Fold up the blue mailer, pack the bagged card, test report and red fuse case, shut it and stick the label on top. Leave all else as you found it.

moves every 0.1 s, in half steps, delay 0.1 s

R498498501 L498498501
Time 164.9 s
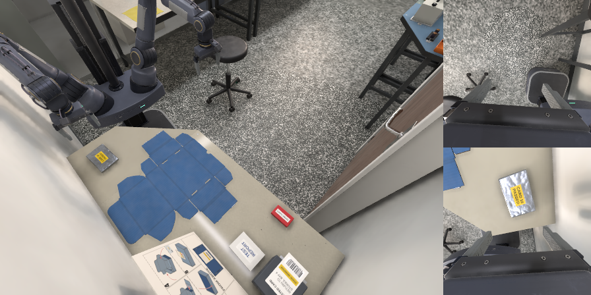C558 R352681386500600500420500440110e291601432 L480679482500600500420500440110e419603528

R498496501 L498494501
R498486501e500488500 L498486501e500488500
R498474501e500474500 L498474501e500474500
R498460501e500460500 L498460501e500460500
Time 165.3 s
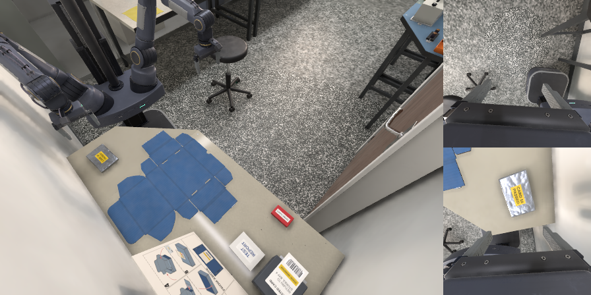C558 R352679386500600500420500440110e291601432 L480677482500600500420500440110e419602528

R498452501e500456500 L498452501e500456500
R498442501e498454501 L497442500e498454501
R498446501e498456501 L497446500e498454501
R498454501e500456500 L498452501e500456500
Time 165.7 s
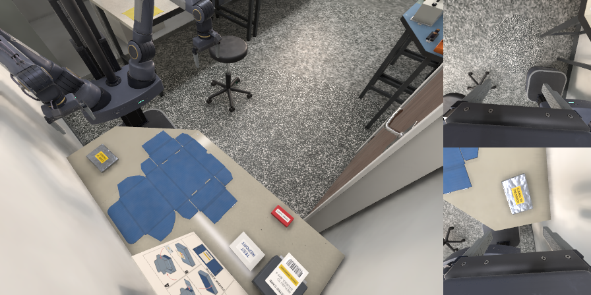C558 R352667386500600500420500440110e291590432 L480666482500600500420500440110e418591528

R497458500e502456499 L498456501e502456499
R498456501e502456499 L498456501e502456499
R498454501e500456500 L498456501e500456500
R498454501e500456500 L498454501e500456500
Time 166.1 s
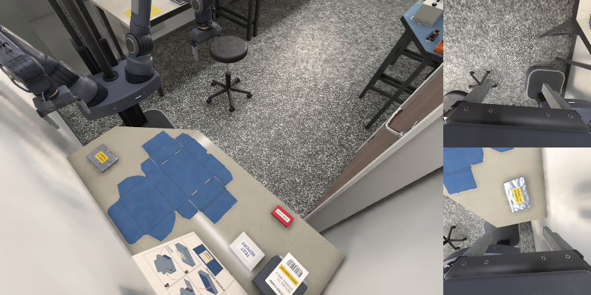C558 R352659386500600500420500440110e291583432 L480658482500600500420500440110e419584528

R498458501e502456499 L498456501e500456500
R498458501e502456499 L498458501e502456499
R498456501e500456500 L498456501e500456500
R498454501e500456500 L498454501e500456500
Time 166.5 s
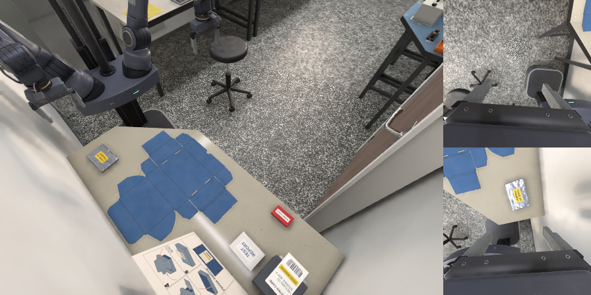C558 R352649386500600500420500440110e291572432 L480648482500600500420500440110e419573528

R498454501e500456500 L498454501e500456500
R498454501e500454500 L498454501e500456500
R498458501e502456499 L498458501e502456499
R498468501e503458497 L498466501e502458499
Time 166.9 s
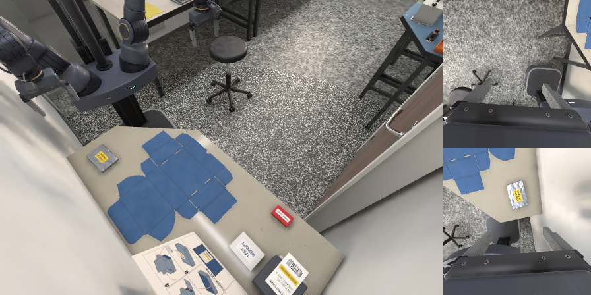C558 R352641386500600500420500440110e291565432 L480640482500600500420500440110e419566528

R497478500e503466497 L498478501e503468497
hold
hold
hold
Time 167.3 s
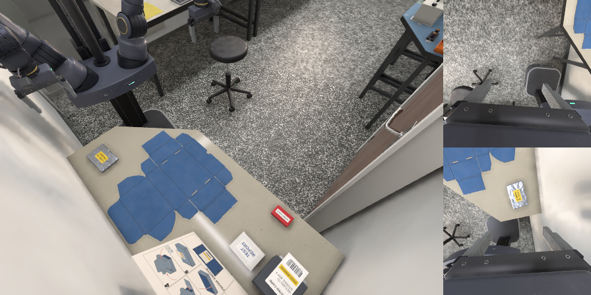C558 R351638386500600500420500440110e292558432 L480637482500600500420500440110e419560528

hold
hold
hold
B501504497
B502509492
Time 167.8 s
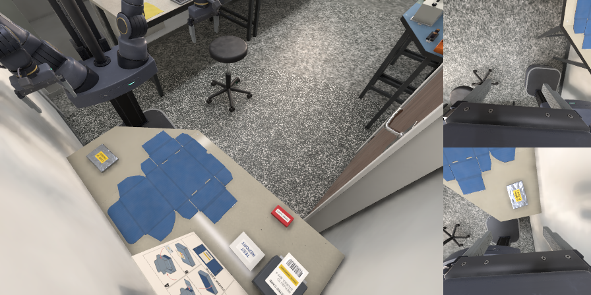C558 R351638386500600500420500440110e291559432 L480636482500600500420500440110e419560528

B504515487
B506521482
B508527477
R503498503 B510532473
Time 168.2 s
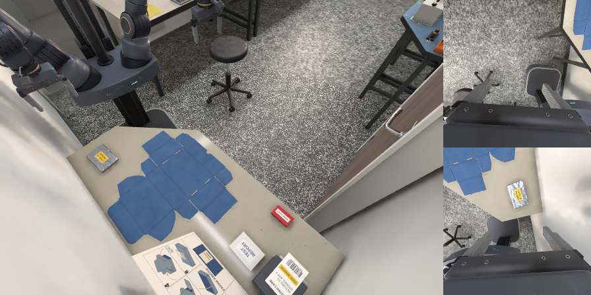C558 R353638388500600500418500443110e296559438 L485636478500600500418500443110e429560527

B512537468
B513542464
B514547459
B516552455
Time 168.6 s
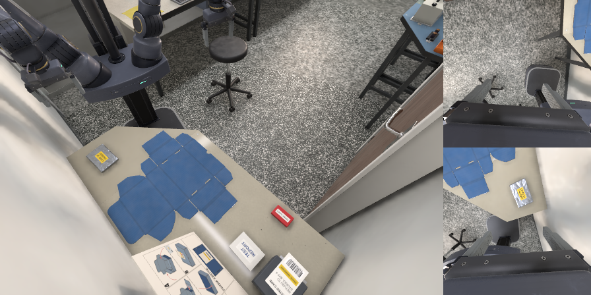C558 R358638392500600500414500450110e304559445 L497636471500600500413500450110e442560524

B518556451
B519560448
B520562446
B522567441
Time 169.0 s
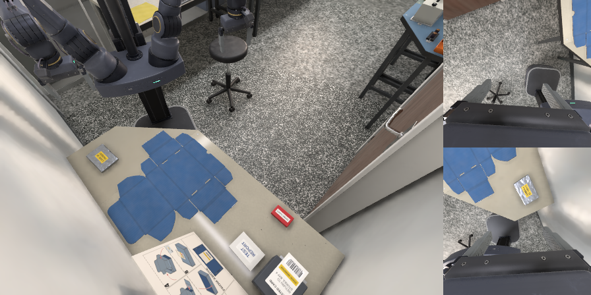C558 R366638398500600500408500462110e319559457 L514637458500600500408500462110e467560518

B523568440
B523570440
B524572437
B524573437
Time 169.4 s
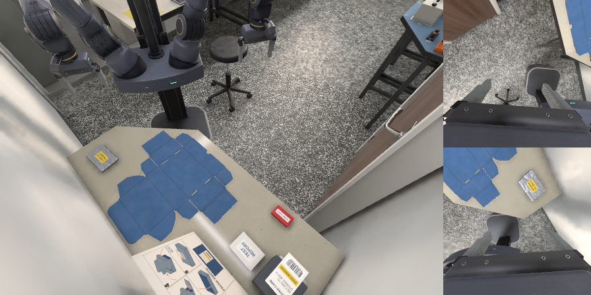C558 R377638404500600500402500478110e341559470 L533636438500600500402500478110e497560504

L498498501 B524573436
B526576433
B525574435
B525575435
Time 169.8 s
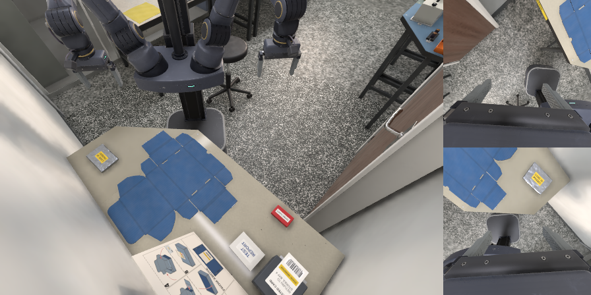C558 R390638408500600500400500496110e367559479 L550636413500600500400500496110e526560485

B524574436
B524570438
B523569439
B523568440
